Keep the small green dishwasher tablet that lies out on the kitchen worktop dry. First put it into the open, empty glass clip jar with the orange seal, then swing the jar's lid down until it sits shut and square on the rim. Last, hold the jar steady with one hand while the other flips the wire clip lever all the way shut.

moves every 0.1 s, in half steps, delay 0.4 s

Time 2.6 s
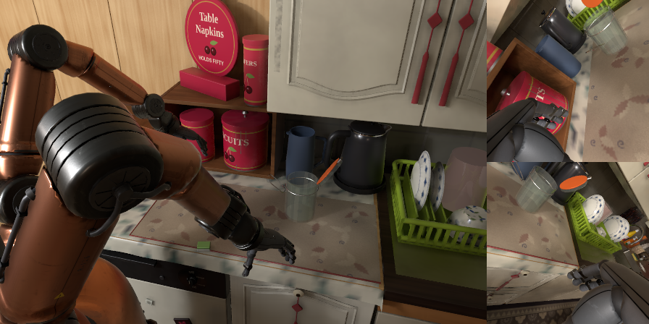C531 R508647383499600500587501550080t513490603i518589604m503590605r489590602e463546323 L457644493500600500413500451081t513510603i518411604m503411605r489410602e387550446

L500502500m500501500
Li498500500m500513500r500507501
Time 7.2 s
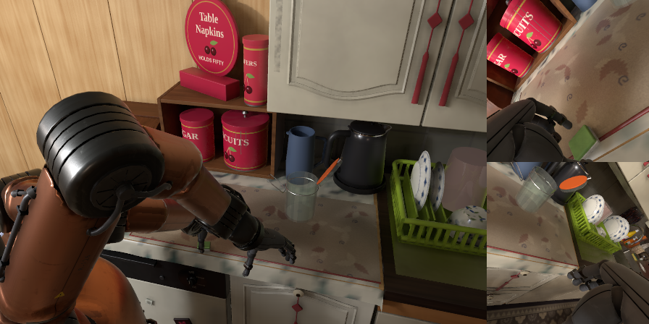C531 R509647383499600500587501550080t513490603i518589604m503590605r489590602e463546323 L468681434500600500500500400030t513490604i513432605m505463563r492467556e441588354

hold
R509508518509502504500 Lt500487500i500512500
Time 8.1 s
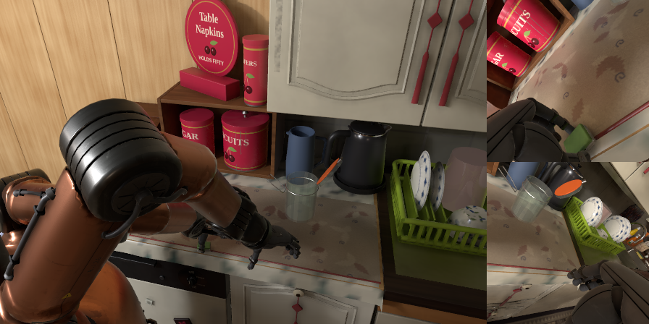C531 R512649390494599512588499547080t513490603i518589604m503590605r489590602e469549325 L469681435500600500499500400014t513479604i513443606m505463563r492467556e442588355

R534518558534508512500e568592468 L570442540505534503500t501486496i502513496m500500497r500500498
R535520556534508512500e568608464 L571444538505536503500r500500498
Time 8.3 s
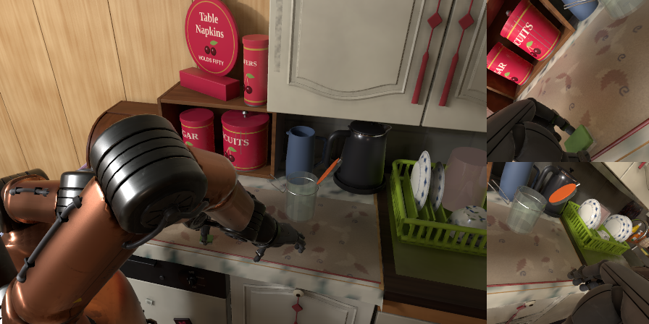C531 R516650397491597524590497544080t513490603i518589604m503590605r489590602e475554324 L472675437499600501493501400014t513480605i513444606m505463562r492467556e441584356

R535522556534508512500e561620469 L572446540505536503500m500500497r500500498
R536520559532508511500e551628476 L572450540505534503500
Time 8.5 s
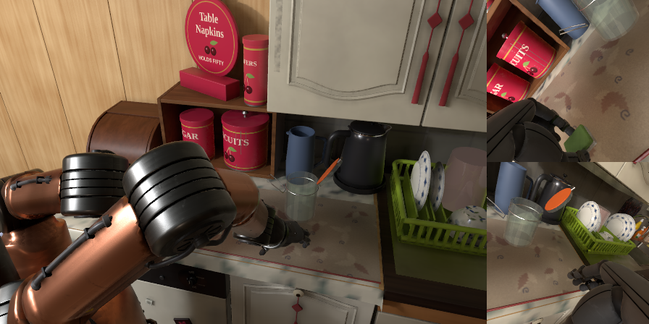C531 R521653406486591539591496541080t513490603i518589604m503590605r489590602e487565321 L482667442499600503477502403012t513478604i513445605m506463560r492466553e442577364

R534520558532508511500e540632486 L572458539504534500500m500500497r500500498
R534522558534508512500e529642494 L576462540504534500500
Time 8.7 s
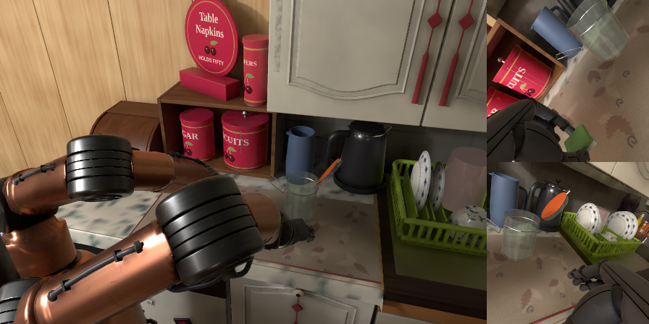C531 R524654412483585551592496538080t513490603i518589604m503590605r489590602e494577318 L489660446498600505465504407012t513478604i513445605m506463558r492466552e443573371

R532524559534506512500e518640509 L578468541504534502500
R534524560534508512500e506632525 L581476540505536503500m500499498r500499498
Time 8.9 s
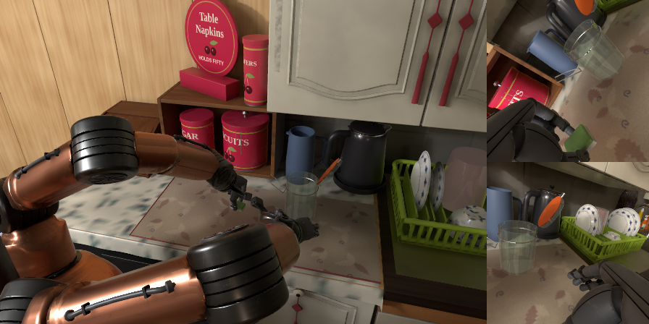C531 R527656418482579559593495535080t513490603i518589604m503590605r489590602e497584316 L495656450498600507455505411012t513478604i513445605m506463557r492466551e443571374

R532522559532508511500e494626531 L582484541504536502500
R532522559532508511500e484628543 L587492541504534502500
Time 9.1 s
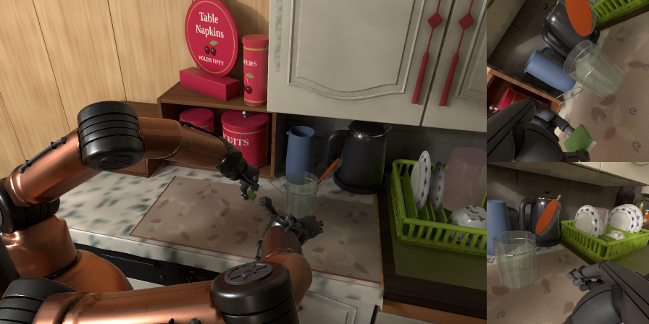C531 R531657424480570568595495532080t513490603i518589604m503590605r489590602e502598315 L503651454498600509444506417012t513478604i513445605m506463555r492466550e444569382

R532524559532508511500e474618554 L587498541504534502500
R530522558532506511500e467598564 L586500538504534500500r500499499
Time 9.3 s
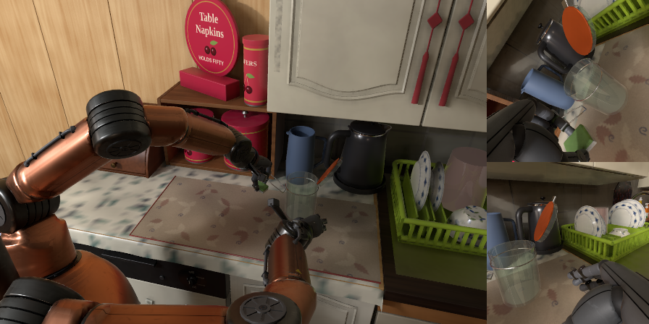C531 R535659431479560577595496529080t513490603i518589604m503590605r489590602e504614316 L512647459498599511434507426012t513478604i513445605m506463554r492466549e445568390

R522518543524506509500e473568553 L565502531503526499500
R511512527515504505500e480540537 L543504521503516499500
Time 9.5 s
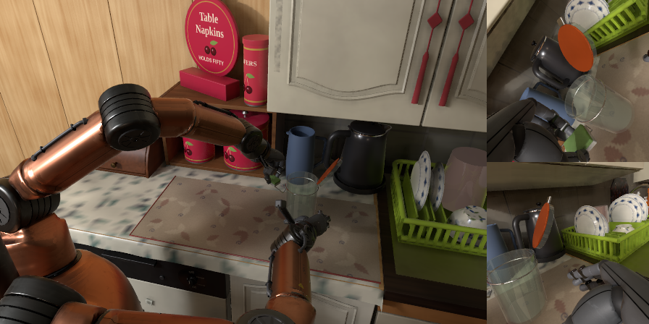C531 R538660438479549585596497526080t513490603i518589604m503590605r489590602e504627320 L521644463499599513424508435012t513478604i513445605m506462553r492466548e447570399

R505506513508502502500e489518519 L521502508500508500500
L506502501500504500500
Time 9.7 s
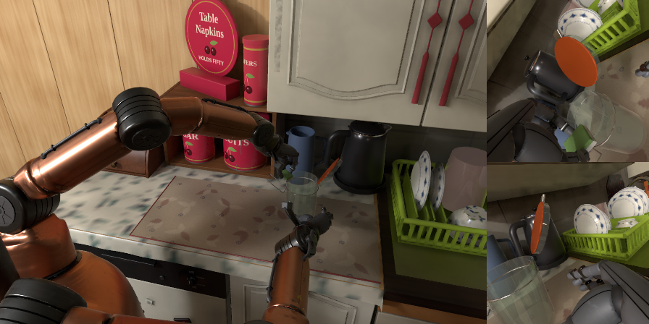C531 R543663446479535592597499522080t513490603i518589604m503590605r489590602e499645329 L533644469500599515415508449012t513478604i513445605m506462553r492465548e451578413

hold
hold
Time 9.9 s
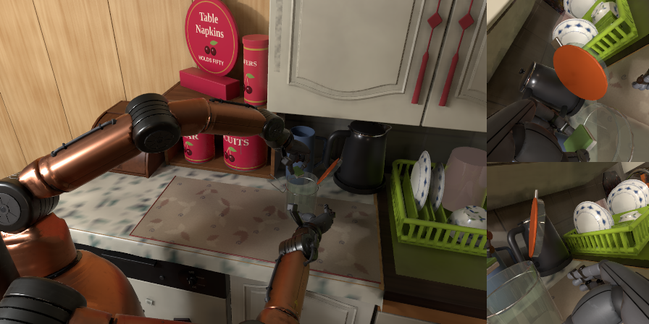C531 R545664450480528594598500521080t513490603i518589604m503590605r489590602e498648332 L539644472501599516411508455012t513478604i513445605m506462553r492465547e452581416

hold
hold
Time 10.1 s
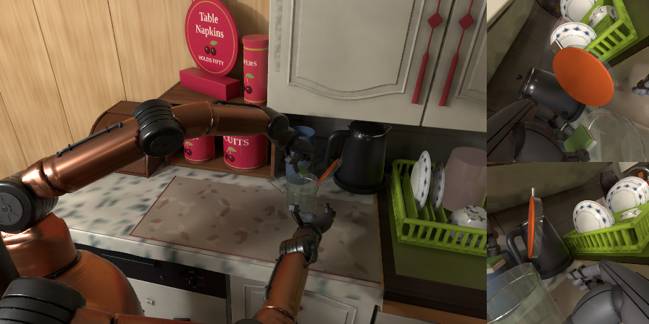C531 R546664452480525595598500520080t513490603i518589604m503590605r489590602e497650334 L541643473501599516410508458012t513478604i513445605m506462553r492465547e453585419

L499500497
hold
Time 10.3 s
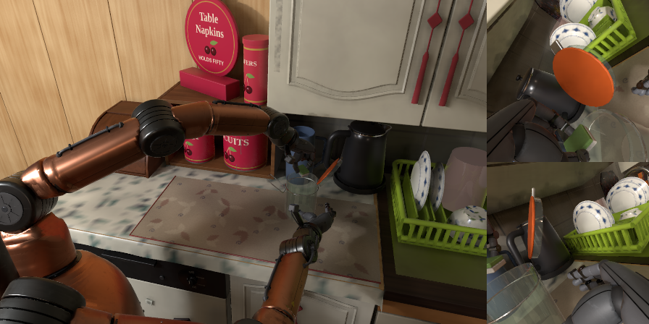C531 R546664452480524595598500520080t513490603i518589604m503590605r489590602e497650334 L541644473502599516409508458012t513478604i513445605m506462553r492465547e453585420

hold
hold
L502524496499500502500
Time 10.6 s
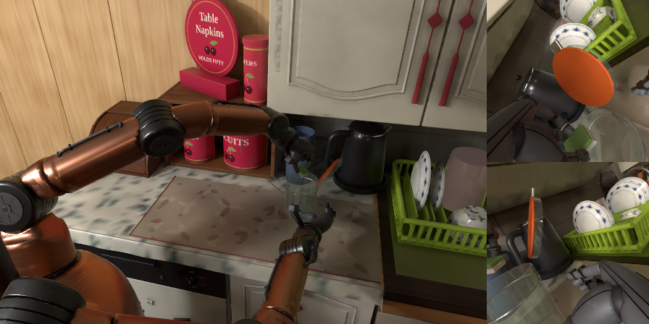C531 R546664452480524595598500520080t513490603i518589604m503590605r489590602e497650334 L542644473502599516409508458012t513478604i513445605m506462553r492465547e453585419

L504548495498498504500
L504556497498498504500
L503550499498500504500
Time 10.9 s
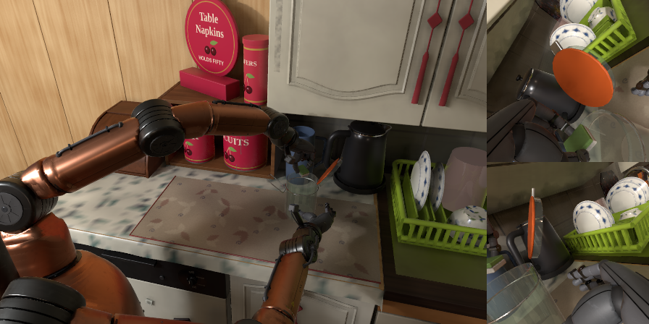C531 R546664452480524595598500520080t513490603i518589604m503590605r489590602e496650334 L542643473502599516409508458012t513478604i513445605m506462553r492465547e453585419

L500546500
L498546499498500504500
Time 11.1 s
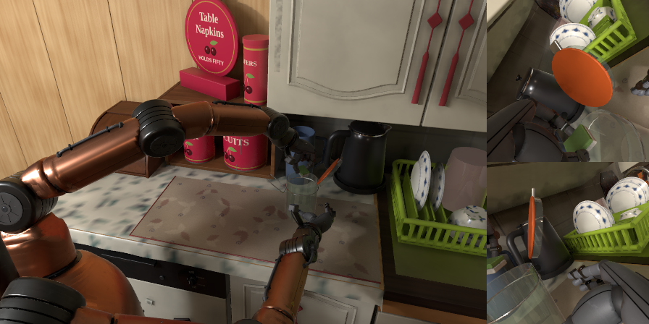C531 R546664452480524595598500520080t513490603i518589604m503590605r489590602e497650334 L542645473501599516409508458012t513478604i513445605m506462553r492465547e453586419

L500544500
L500544500498500504500
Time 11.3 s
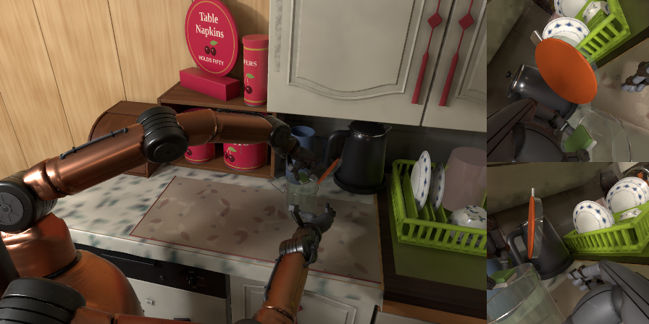C531 R546664452480524595598500520080t513490603i518589604m503590605r489590602e497650334 L542652472499599515410506458012t513478604i513445605m506462553r492465547e455591420

L500544500
L498544499496500503500
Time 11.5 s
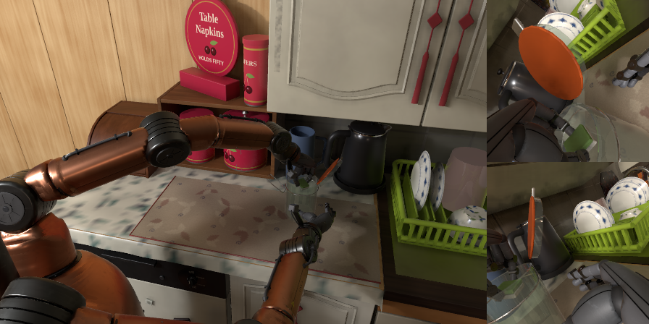C531 R546664452480524595598500520080t513490603i518589604m503590605r489590602e497650334 L542656472499599515409505458012t513478604i513445605m506462553r492465547e455593420

L498538499
L500532500499500502500
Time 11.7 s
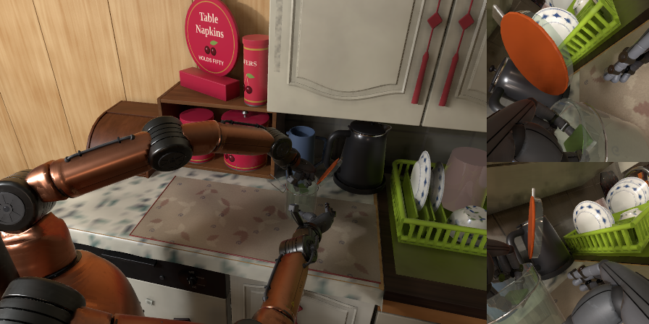C531 R546664452480524595598500520080t513490603i518589604m503590605r489590602e497650334 L542661472497599514409504458012t513478604i513445605m506462553r492465547e456596421

L500520500
hold
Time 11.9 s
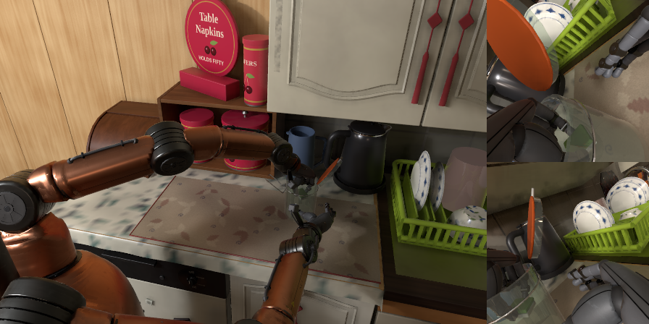C531 R546664452480524595598500520080t513490603i518589604m503590605r489590602e497650334 L542666472496599514409502458012t513478604i513445605m506462553r492465547e457599422

hold
Lt500490498i501510498r500499500
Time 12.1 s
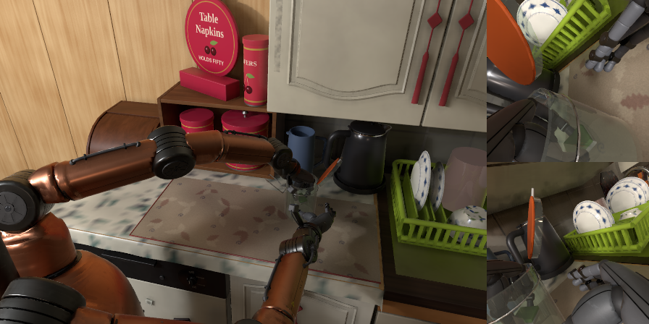C531 R546664452480524595598500520080t513490603i518589604m503590605r489590602e497650334 L542670472495599512409501458012t513478604i513445605m506462553r492465547e457602423

Lt500497499i500503499r500499500
Lt500501500i500499500r500501500
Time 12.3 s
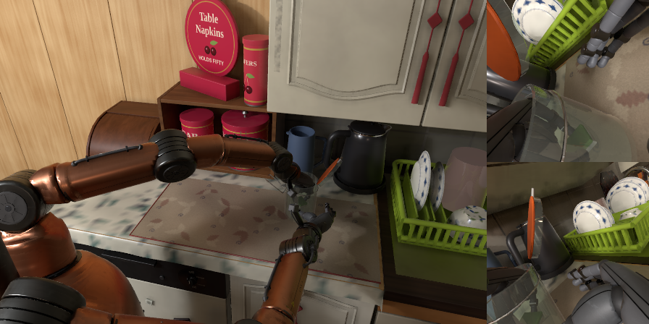C531 R546664452480524595598500520080t513490603i518589604m503590605r489590602e497650334 L542672472494599512409500458012t513478604i513445605m506462553r492465547e457604423

Lt500503500i500497500r500501500
L498502499t500504500i500496500
hold
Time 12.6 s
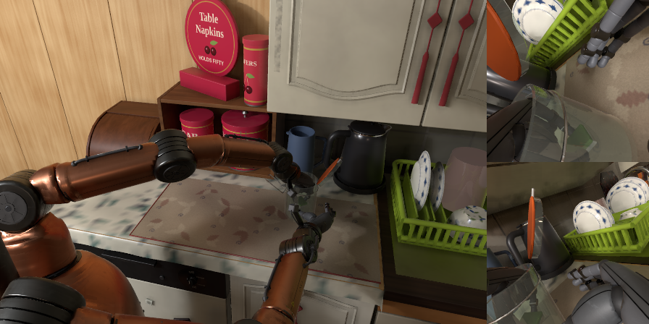C531 R546664452480524595598500520080t513490603i518589604m503590605r489590602e497650334 L542672472494599512409500458012t512478604i513445605m506462553r492464547e457604423

hold
hold
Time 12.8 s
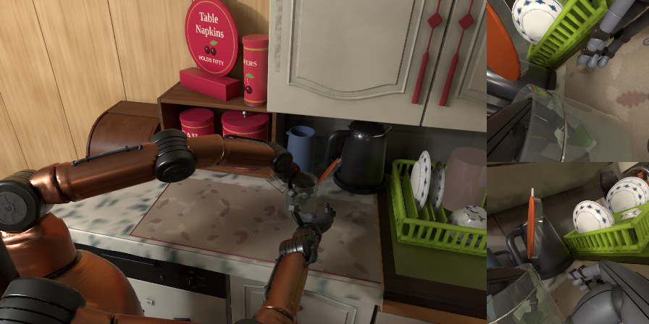C531 R546664452480524595598500520080t513490603i518589604m503590605r489590602e497650334 L542672472494599512409500458014t512479604i512444605m506462553r492464547e457604423

Lt501502500
hold
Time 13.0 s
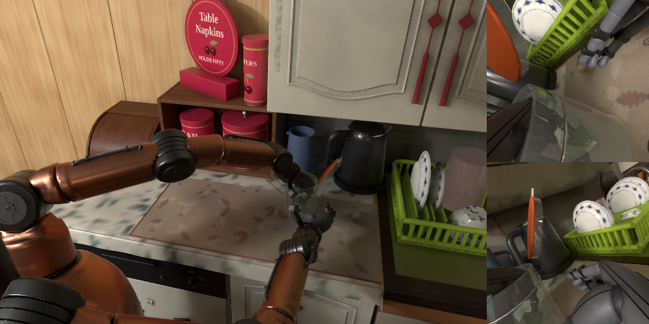C531 R546664452480524595598500520080t513490603i518589604m503590605r489590602e497650334 L542672472494599512409500458016t512481604i512442605m506462553r492465547e457604423

Lt501503500
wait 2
Rt500499500i500501500 Li501499500
Rt500494498i500507497m500504498r500502499 Li501498500
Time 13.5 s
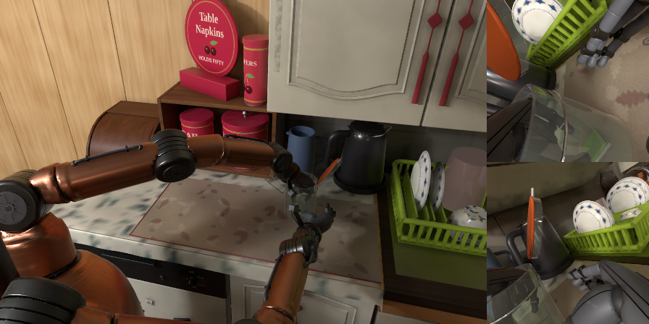C531 R546664452480524595598500520080t513490603i518589604m503590605r489590602e497650334 L542672472494599512409500458018t513482604i512441605m506462553r492465547e457604423

Rt499487493i500513493m500511494r500508496
Rt500483489i500518488m500516490r500511493
Rt499485488i500515488m500516488r500518488
Ri500511491r500513490
Ri500507493m500506494r500509493 Lt499503500i499497500
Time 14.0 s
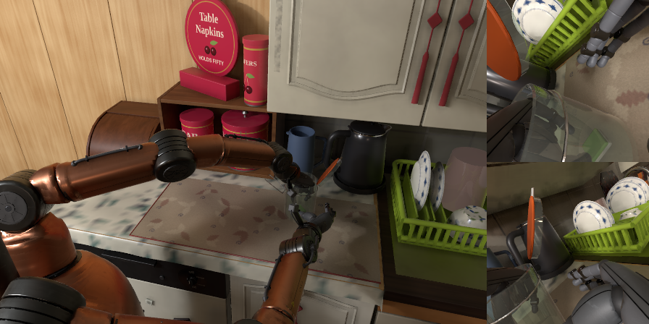C531 R546664452480524595598500520080t512488603i518590604m503590605r489590602e497650334 L542672472494599512409500457018t513483604i513441605m506462553r492465547e457604423

Rt501498498i500503497m500503498r500504496
hold
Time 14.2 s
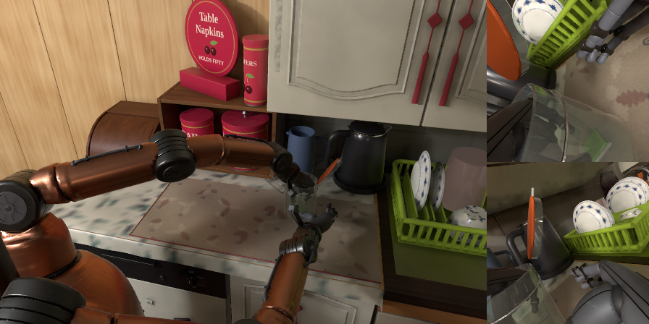C531 R546664452480524595598500520080t512475596i518602598m503602598r489598597e497650334 L542672472494599512410500457018t513483604i513441605m506462553r492465547e457604423

Rt501504504i500492505m500496504r500495504 L500486500t500496501i500502501m500501510r500501509
Rm500495504r500495504 L500460500502500496500i500503501
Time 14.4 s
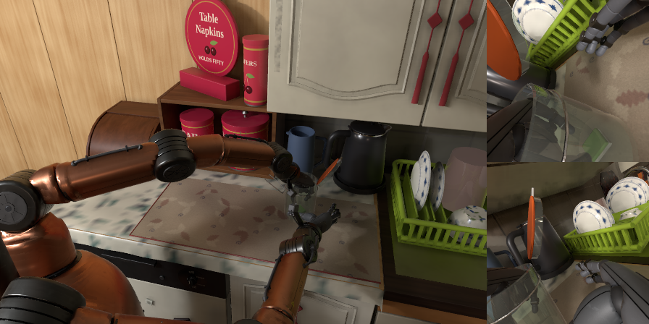C531 R546664452480524595598500520080t512471591i518607593m503608593r489607591e497650334 L542672472494599512410500457018t513483604i513441605m506462553r492465547e457604423

Rm500495504r500495504 L500436500504502495500i500504500
Rt500502502m500496503r500497502 L498426499504502495500t500494500i500505500
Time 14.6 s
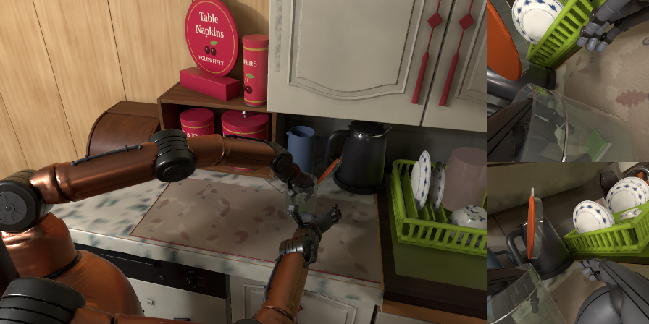C531 R546664452480524595598500520080t512470590i518611590m503610591r489610589e497650334 L542672472494599512409500457019t512483604i513441605m506462553r492465547e457604423

Rt500502501 L500418500503500495500t501494499i501507499
Rt500502501r500499501 L501406498503500493500t501484495i502516495m500500498r500500498e486446482
